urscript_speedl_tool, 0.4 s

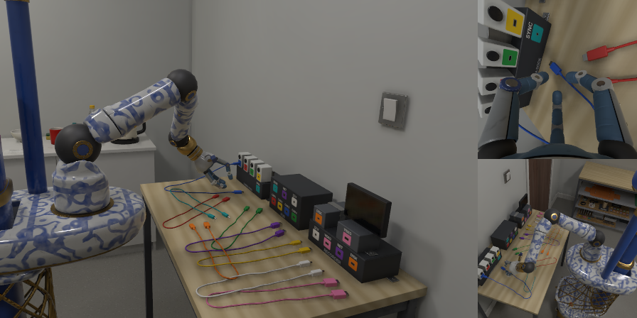R -34 494 1420, 71 69 9, -69 72 -10, 33, tips 0 -25 147, 21 12 146, -22 12 147. Base. Camera 547, 1 27 96, 100 -4 0

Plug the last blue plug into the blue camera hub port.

speedl(in_tool([0.000, -0.006, 0.021, -0.02, 0.02, 0.01]), a=5)
rq_move(196)
set_thumb([0.000, 0.000, 0.000])
set_index([0.000, 0.000, 0.000])
set_middle([0.000, 0.000, 0.000])
set_base([0.000, 0.000, 0.000])
